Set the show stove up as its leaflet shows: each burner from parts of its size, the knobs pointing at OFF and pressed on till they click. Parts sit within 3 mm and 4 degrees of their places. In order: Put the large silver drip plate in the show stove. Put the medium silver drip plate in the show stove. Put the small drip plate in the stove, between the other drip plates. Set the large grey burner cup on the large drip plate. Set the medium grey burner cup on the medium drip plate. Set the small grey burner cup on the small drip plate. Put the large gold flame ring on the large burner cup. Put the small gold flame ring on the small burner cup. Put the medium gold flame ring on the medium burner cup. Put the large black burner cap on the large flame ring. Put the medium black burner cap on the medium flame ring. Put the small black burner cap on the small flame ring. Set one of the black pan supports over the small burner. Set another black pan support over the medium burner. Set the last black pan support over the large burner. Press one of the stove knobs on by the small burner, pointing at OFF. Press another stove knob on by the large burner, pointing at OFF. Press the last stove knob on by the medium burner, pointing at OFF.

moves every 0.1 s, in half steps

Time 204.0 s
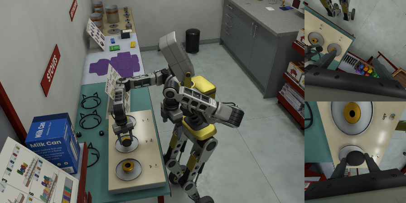C537 R444766502510597480592499540055e437721588 L509699459500600500547500412110e572678453

R504514394e542498396
R504534402e549510402
R503548414
R500546440
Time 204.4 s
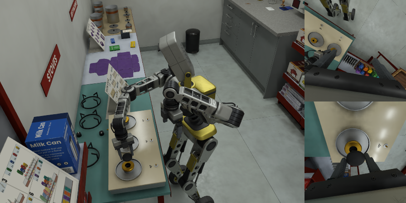C537 R446773483510597480592499539055e448722566 L509699459500600500547500412110e572678453

R499538464
R497526484
R498514494
hold
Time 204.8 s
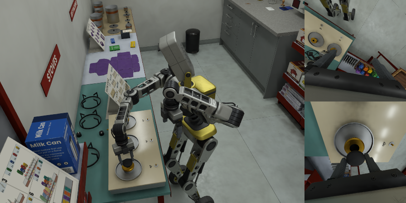C537 R446779478509597479592500539055e452726561 L509699459500600500547500412110e572678453

hold
hold
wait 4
R498510506
R497520514
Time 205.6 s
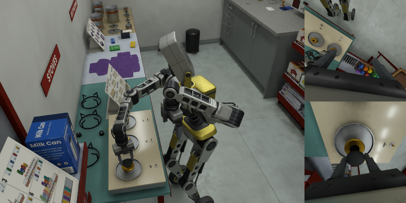C537 R445780479509597479592500539055e452726561 L509699459500600500547500412110e572678453

R497524516
R497522514
R498520508
R498518504
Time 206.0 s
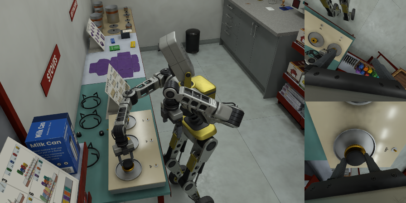C537 R445785482509597479592500539055e449729564 L509699459500600500547500412110e572678453

R500516502
R500512500
hold
hold
hold
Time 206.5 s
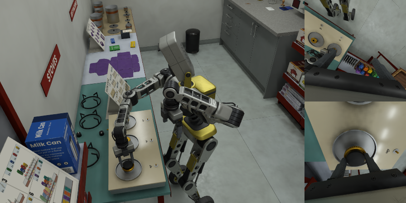C537 R445787482509597479592500539055e450730564 L509699459500600500547500412110e572678453

R500500500500500500517
hold
hold
hold
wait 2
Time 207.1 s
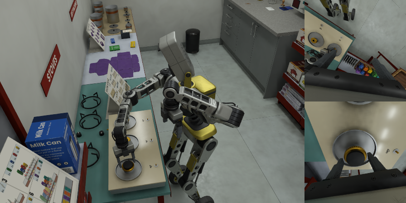C537 R445787482509597479592500539072e450730564 L509699459500600500547500412110e572678453

R500480500
R500460504500502500500
R505444522502508502500e481466525
R512444544502516502500e466462547
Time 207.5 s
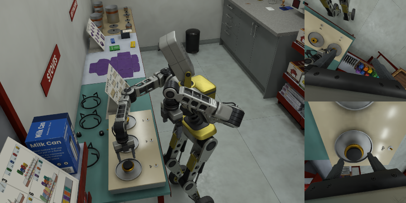C537 R445778485507598479594500535072e448726567 L509699459500600500547500412110e572677452

R512460560502524500500
R514482570504530500500
R515496572506532500500
R515510572506532500500
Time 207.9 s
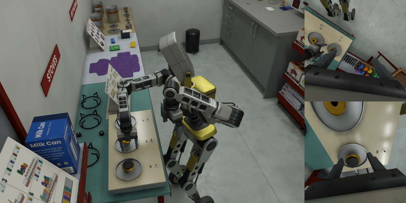C537 R449775500502598481599500513072e440722580 L509699459500600500547500412110e572678453

R515520574506530500500
R515524574504526500500
R514522562502516498500
R510518544502506498500e491500536
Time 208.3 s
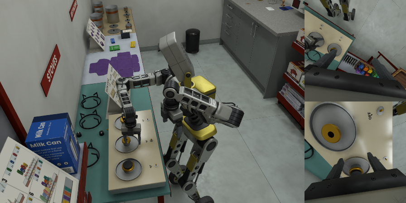C537 R452779514500598482600500497072e436724593 L509699459500600500547500412110e572678453

R505510522502502500500
R502502506
hold
hold
hold
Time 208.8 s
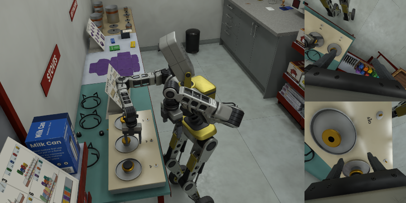C537 R452780516499599483600500497072e435723595 L509699459500600500547500412110e572678453

B500500504
B500500512
B500500521
B500500528
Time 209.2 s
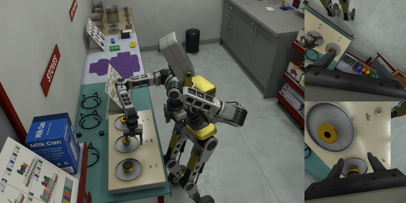C537 R454780512500599483600500501072e434723591 L513699458500600500551500414110e576678454

R502500498 L502500500 B500500536
B500500544
B500500551
L502500498 B500500556
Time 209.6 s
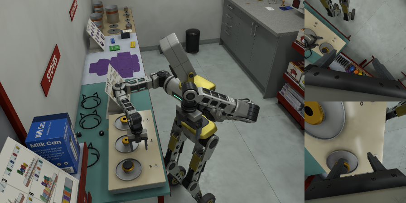C537 R463780499503599483599500515072e432723576 L529699454500600500562500422110e590678459

B500500562
B500500568
B500500572
B500500575
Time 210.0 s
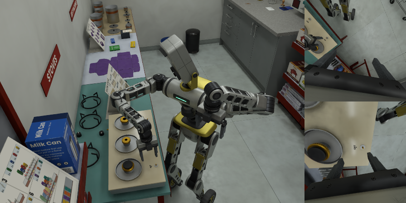C537 R477780485506599484594500533072e433723553 L550699453500600500575500434110e612678470

R500500500500498500500 B500500578
B500500581
L502500501 B500500582
B500500581
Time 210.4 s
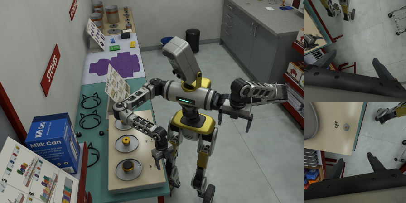C537 R502780470510599487581500558072e439723526 L581699459500600500591500458110e633678489

B500500580
B500500579
B500500577
B500500574
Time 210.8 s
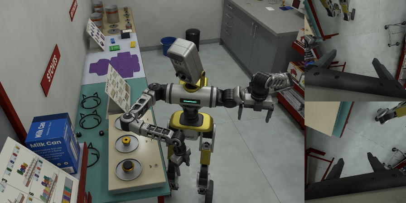C537 R526780462513599489565500576072e452723502 L606699470500600500598500480110e649678512

B500500570
B500500565
B500500560
L497500499 B500500554
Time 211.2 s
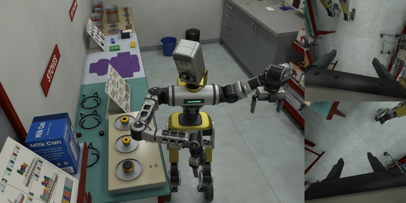C537 R547780460515599492549500587072e467723484 L623699484500600500600500500110e658678534

B500500547
B500500539
B500500532
B500500524
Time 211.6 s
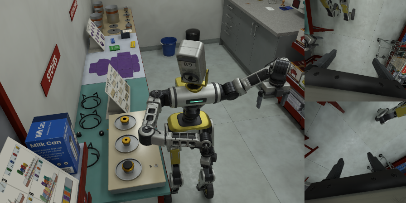C537 R559780461515599494539500592072e478723475 L632699493500600500599500511110e661678549

R498500501500502500500 L499500498 B500500516
R497500499 B500500507
B497500502
B489500501
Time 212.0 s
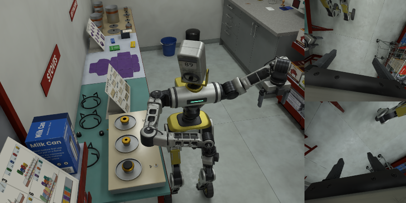C537 R560780462515599494538500593072e480723473 L633699495500600500599500513110e661678552

B479500503
B469500504
B460500505
B453500506
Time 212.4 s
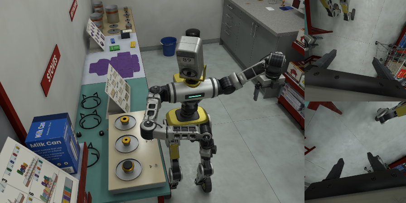C537 R560780477516599494536500593072e480723485 L632699511500600500599500514110e660678566

B446500507
B441499507
B437499508
B434499508
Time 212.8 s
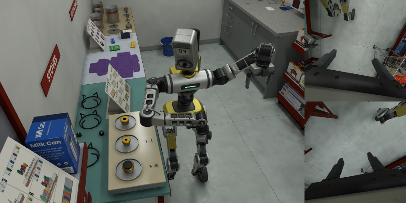C537 R558780503516599494534500594072e478723509 L629699540500600500599500517110e656678594

B432500508
B432500508
B434500509
L499500498 B438499508
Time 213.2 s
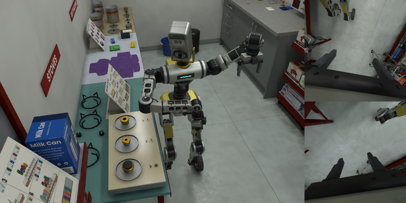C537 R556780533516599495532500595072e475723537 L626699571500600500598500519110e651678626

B443499507
B448500506
B455500506
B463500505
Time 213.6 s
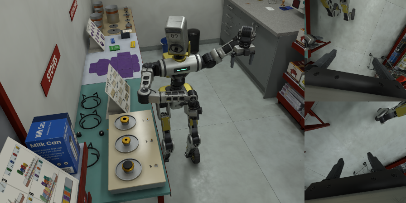C537 R553780555516599495530500595072e473723558 L623699595500600500598500521110e647678651

B472500504
B482500502
B491500501
B497500496
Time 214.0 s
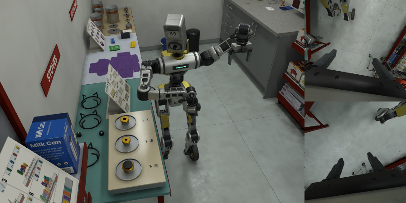C537 R552780562516599495529500596072e471723567 L622699602500600500598500522110e645678661

B497500487
B493500476
B489500465
B486500455
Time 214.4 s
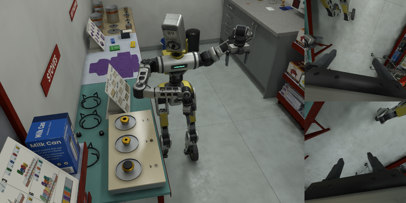C537 R543780563515599494537500593072e464723573 L615699597500600500599500513110e644678655

R498500501 L497500499 B483501446
B481501438
R498498501 B479501432
B478501427
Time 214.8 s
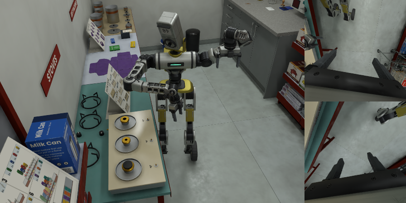C537 R524780570514599491552500585072e447723595 L601699591500600500600500497110e639678642

B477502424
R500500500 L500500500 B477502423
B477502423
B478502425
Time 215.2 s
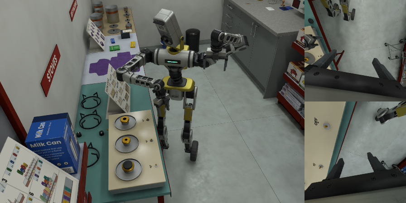C537 R498780585512599488573500569072e432723625 L578699585500600500596500471110e629678627

B479501429
B481501435
B483501442
B485501451
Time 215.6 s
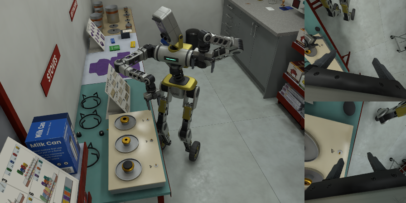C537 R483780601509599486585500553072e425723654 L561699585500600500588500453110e619678616

B488500460
L503500499 B491500470
R501500498 B494500481
hold
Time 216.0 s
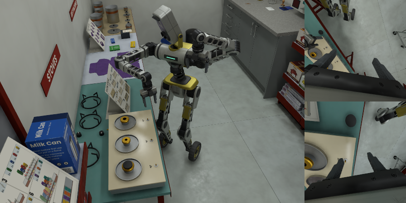C537 R477780608508599485589500546072e424723668 L554699586500600500584500446110e613678612

R503500499 L503500499
hold
hold
R500500500
hold
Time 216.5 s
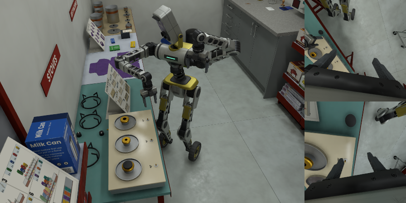C537 R478780608508599485588500547072e424723668 L555699586500600500584500446110e613678612

hold
R493508517500500500494
R486518536
R479532554502504501500
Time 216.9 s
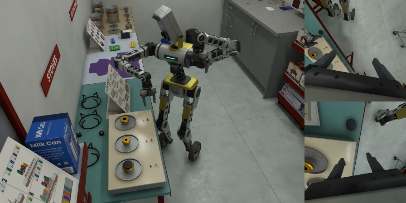C537 R475782613507599485589500546066e422724671 L555699586500600500584500446110e613678612

R475542566504506502500
R473552569504508502500
R474560563504508502500
R480570548504506502500
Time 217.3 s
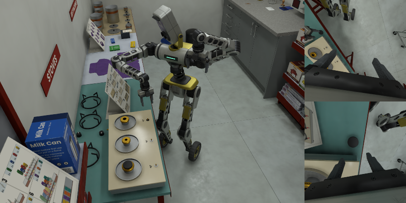C537 R470795627505599487591500541066e415729681 L555699586500600500584500446110e613678612

R484574530504506500500
R490562515e501524507
R495542504
R500522500
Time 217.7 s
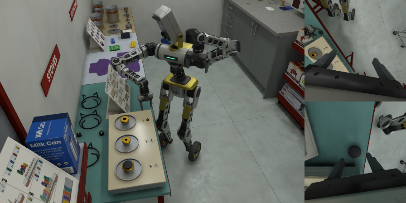C537 R468807630505599489592499539066e414735684 L555699586500600500584500446110e613678612

R500512500
hold
hold
hold
R499518502
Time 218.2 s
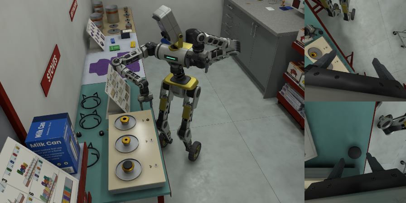C537 R468808630505599489592500539066e415736684 L555699586500600500584500446110e613678612

R497536505
R497542505
R499536502499500502500
R500520500
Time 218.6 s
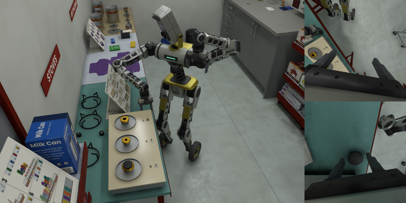C537 R468815630505599489592500539066e415740685 L555699586500600500584500446110e613678612

hold
hold
hold
R500500500500500500460
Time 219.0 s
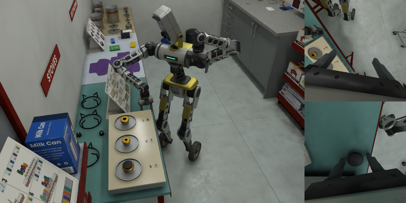C537 R468816631505599489592500539064e416740685 L555699586500600500584500446110e613678612

R500500500500500500460
R500500500500500500460
R500500500500500500490
R500500500500500500490
R500500500500500500490
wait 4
R498476499
